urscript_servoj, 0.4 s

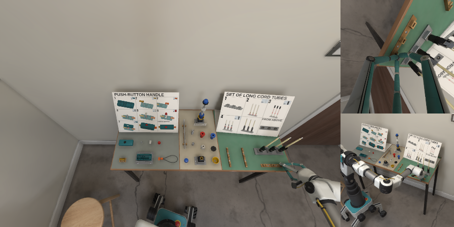R joints 105 92 -113 104 90 -41 -7, 589 -565 37, 54 17 -82, 78 25 57, 6, tips 0 -3 198, 11 5 199, -11 5 199. Torso joints 261. Base. Camera 144 10 1011, 51 17 -84, 32 -95 -1
servoj([1.8297, 1.5993, -1.9770, 1.8094, 1.5685, -0.7161, -0.1303])
rq_move(246)
set_thumb([0.000, -0.003, 0.198])
set_index([0.011, 0.005, 0.199])
set_middle([-0.011, 0.005, 0.199])
set_torso([0.261])
set_base([0.000, 0.000, 0.0000])

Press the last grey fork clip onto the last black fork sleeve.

servoj([1.8617, 1.5810, -1.9200, 1.7968, 1.5867, -0.8190, -0.1201])
rq_move(255)
set_thumb([0.000, 0.002, 0.197])
set_index([0.001, 0.000, 0.195])
set_middle([-0.001, 0.001, 0.196])
set_base([0.000, 0.000, 0.0001])
